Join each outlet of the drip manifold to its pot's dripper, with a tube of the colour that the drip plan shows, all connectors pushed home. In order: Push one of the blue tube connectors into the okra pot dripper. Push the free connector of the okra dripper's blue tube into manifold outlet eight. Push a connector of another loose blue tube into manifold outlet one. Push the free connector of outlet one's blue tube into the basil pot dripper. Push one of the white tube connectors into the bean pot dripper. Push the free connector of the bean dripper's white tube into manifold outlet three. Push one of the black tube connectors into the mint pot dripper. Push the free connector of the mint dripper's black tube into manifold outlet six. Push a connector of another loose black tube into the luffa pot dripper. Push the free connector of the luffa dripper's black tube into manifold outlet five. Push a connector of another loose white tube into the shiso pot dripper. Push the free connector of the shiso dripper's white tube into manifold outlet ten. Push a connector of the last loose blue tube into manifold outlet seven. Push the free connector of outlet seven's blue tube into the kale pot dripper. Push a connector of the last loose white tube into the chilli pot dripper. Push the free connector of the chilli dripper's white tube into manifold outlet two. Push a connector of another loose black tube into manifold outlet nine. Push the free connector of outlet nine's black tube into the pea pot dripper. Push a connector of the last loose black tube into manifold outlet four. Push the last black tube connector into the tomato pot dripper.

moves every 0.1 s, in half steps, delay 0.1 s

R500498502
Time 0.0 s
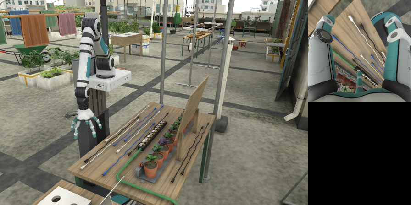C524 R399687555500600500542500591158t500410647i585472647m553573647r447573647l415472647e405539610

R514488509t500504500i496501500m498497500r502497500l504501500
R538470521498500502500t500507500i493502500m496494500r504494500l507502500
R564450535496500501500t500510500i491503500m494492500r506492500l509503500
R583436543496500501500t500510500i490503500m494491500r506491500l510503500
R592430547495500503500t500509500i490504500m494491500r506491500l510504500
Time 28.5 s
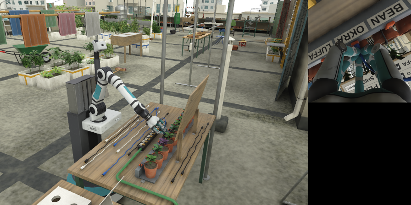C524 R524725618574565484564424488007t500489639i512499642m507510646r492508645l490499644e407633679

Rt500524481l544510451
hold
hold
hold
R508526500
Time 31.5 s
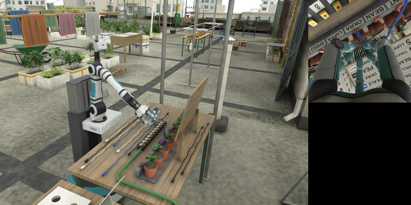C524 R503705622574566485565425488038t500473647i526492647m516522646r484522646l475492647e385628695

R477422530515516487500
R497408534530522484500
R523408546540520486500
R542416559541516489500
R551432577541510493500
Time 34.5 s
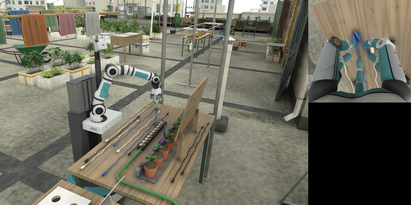C524 R513724759508598519494520402045t500470647i529491647m518525646r482525646l471491647e416635710

R502536500
R500510498
hold
hold
hold
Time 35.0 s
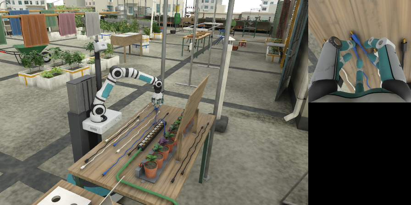C524 R514734760502599517489517402045t500470647i529491647m518525646r482525646l471491647e423639713

hold
hold
R497496497
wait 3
R501504504513500499500
R504510509525502497500
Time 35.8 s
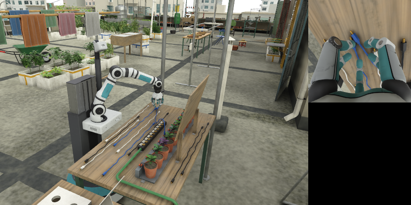C524 R514734760502598520489520403045t500470647i529491647m518525646r482525646l471491647e423639712

R506512510530504496500
R506510511530502496500
R506510511530502494500
R504512509528502496500
R501516504519502498500
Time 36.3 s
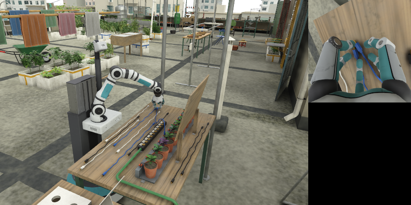C524 R516737764506590543488544411045t500470647i529491647m518525646r482525646l471491647e423638709

R500522500
R498520500
R496514501t500498500i502499500m501501500r499502500l498499500
R493506505t500495500i505498500m503504500r497504500l495498500
R492498508t500495500i505498500r497504500
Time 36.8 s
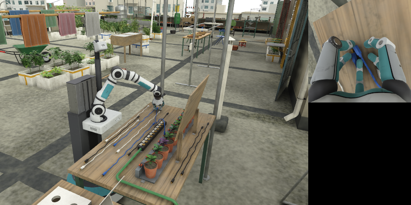C524 R516742765506587548488549413046t500469647i529490647m518525646r482525646l470491647e425639709

R489496514i504499500m503504501r497504501
R486498515m502503501
R486498515m502503501
R488498516r498502500
R488498516r498502500
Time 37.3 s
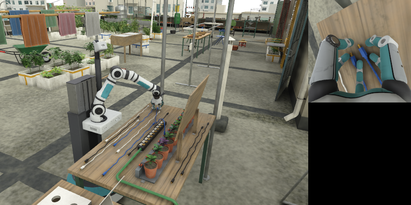C524 R513741769507587548488548413055t500464647i534489647m522529647r479529647l466489647e424639710

R489496512t500502500i498501500m499500500r501499500l502501500
R495486505t500505500i495502500m496496500r504495500l505502500
R502476498498500500500t500509500i492503500m494493500r506492500l508503500
R503474484487500501500t500510500i490503500m493490500r506491500l510503500
R502478474477500503500t500510496i486504494m491488494r508488494l514504494
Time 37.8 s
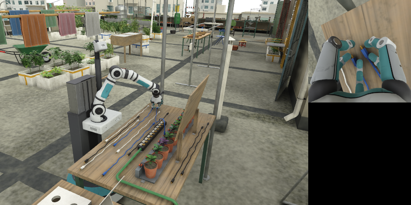C524 R513739770506588546488547412044t500471647i529491647m518525647r482524647l471491647e422638710

R501480469472500504500t500501500i499500500m499499500r500499500l501500500
R501480469470500504500t500501501i499500501m500500501r500499501l501500501
R501482469469500503500t500504499i495502498m497495498r503496498l505502498
R503484470470500504500t500521489i473509483m483476483r517477483l528509483
R500488480483500502500t500500501i500500501m500499501r500500501l500500501
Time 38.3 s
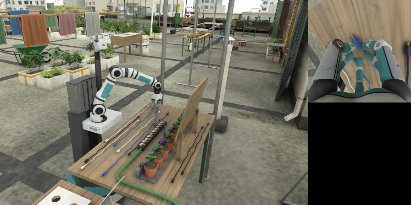C524 R514734760503598519486519403018t500482643i515495642m510513642r490513642l485495642e423639712

R497494493494500501500t500506497i492503496m495493496r505493496l508503496
Rt500490505i513497507m508511507r492510507l487496507
Rr495507504
R500502502i510497505l490497505
R498514520500498500500
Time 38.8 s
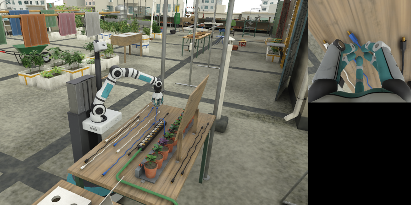C524 R514733759502599516486516402026t500479646i519494645m512517645r488516645l481493645e423639713

R496526538500496500500t500499501
R498528538
R500524529
R500520516
R498520508
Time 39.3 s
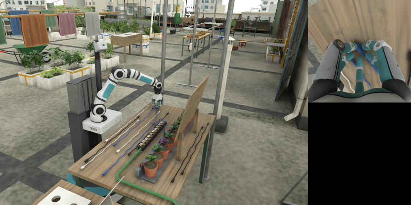C524 R514741768502599516488516402031t500477647i522493646m514519646r486518646l478493647e427642717

R497520503
R498518500
hold
R497502497
Rr500501501
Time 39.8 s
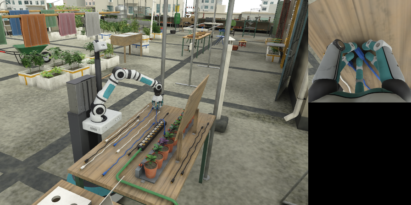C524 R514744768502599516488516402030t500476647i522493646m514519646r486518646l478493647e428643718

Rm500501501
R498502500r500502501
Rt500500499r499502501
hold
Rr499503501
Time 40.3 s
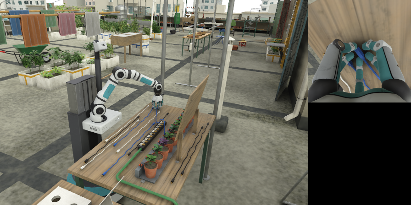C524 R514744768502599516488516402030t500476646i522493646m514518646r486518646l478493647e428643718

hold
Rt500503500i497501500m498498500r502499500l503501500
Rt500504500i495501500m497497500r503497500l505502500
hold
Rt500499500i495501500m500501500r500501500l505502500
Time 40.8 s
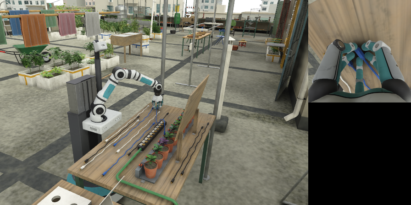C524 R514744768502599516488516402027t500477647i520494647m512517646r487517646l481494647e428643718

Ri495502500r499502500l505502500
Ri495502500l505501500
Ri495502500l506501500
Ri495502500m501501501l501500500
Rt500501500i498501499m499500500r501500500l503501498
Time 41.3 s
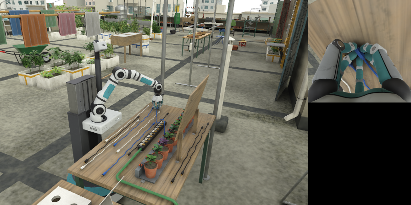C524 R514744768502599516488516402028t500477646i514496647m513517646r487517646l486496648e428643718

Rt500503499i496501497m498498499r502498499l505501497
R497500497506500499500
R497496495517500498500
R497494493525500497500
R497494493530500496500
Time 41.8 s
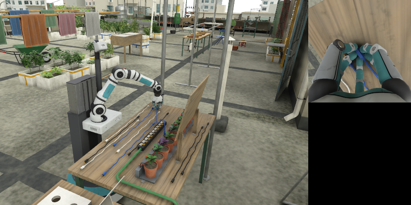C524 R514744768503597524488524404026t500478646i513496647m512517646r488517646l486496647e427642716

R497494493523500497500
Rl505502497
hold
hold
Rt500507496i487504492m493490494r507491494l513504492
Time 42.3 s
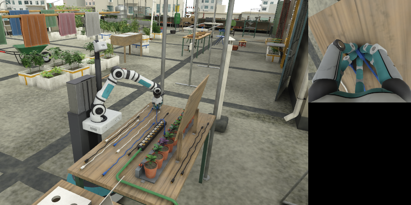C524 R514743768504593536489536408026t500478646i513496646m512517646r488517646l486496647e425640712

Rt500517491i475508482m485480485r515480485l526508482
Rt500525483i465511468m478471472r521471473l536511468
Rt500520486i465512467r521473474l536512467
Ri466511469l535511468
R498498500t500515489i463513462m477474470r523474470l538513461
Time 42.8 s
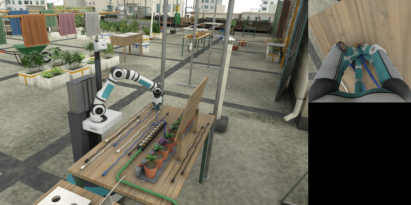C524 R514743768504593536489537408010t500491639i510496644m511510643r489510643l489496645e425640712

R498486500t500517487i460514456m475471464r525472465l541514455
R496470499m475472465
R496448499t500511492i464512465m478476473r522477474l536513464
R498438498t500509494i466511468m479478476r521478477l535512468
R498458498l535512467
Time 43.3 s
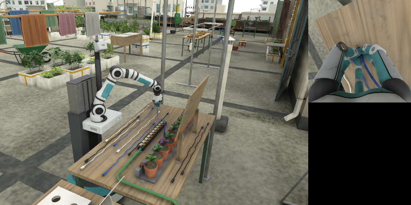C524 R514735768504593536489536408009t500492639i510496644m511509642r489509642l490496645e423639712

R498484500r521478476
hold
hold
hold
R497494495
R495472485t500509494i465512467m478478475r522479476l535513466
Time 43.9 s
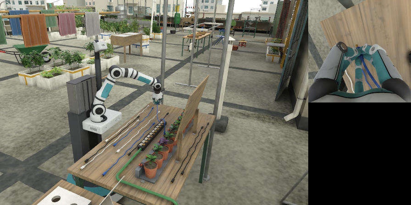C524 R514732767504593536489536408009t500491639i510496644m511509643r489509642l490496645e421638711

R492444470498496498500
R487426446491486494500
R482420424482478490500
R480428407478474489500t500510493i464513463m476477472r524477473l537513463
R475438400478474489500t500513490i461514457m474474467r526474467l540514456
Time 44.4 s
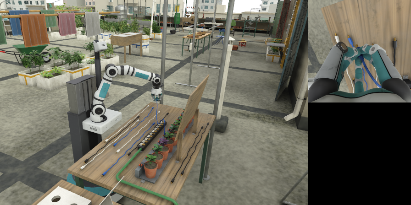C524 R511716754506596529501529404009t500491639i510496644m511509643r489510642l490496645e414634707

R474450394478474489500t500516488i458514451m472471462r527472462l542515450
R473458390476472488500t500518486i457515447m472470458r528471459l543515446
R474466386476472488500t500517487m472470459l543515447
R475470384478474489500
R475476384478474489500
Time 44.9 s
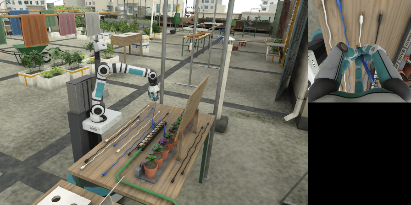C524 R505704724512599511528508404008t500492639i510497644m511509642r489509642l490497645e400630700

R475482384476472488500
R475486382476472488500i457514447
R475490382476472488500
R475494382476474487500
R475498382478474487500t500516488m471471458r529471459l543515446
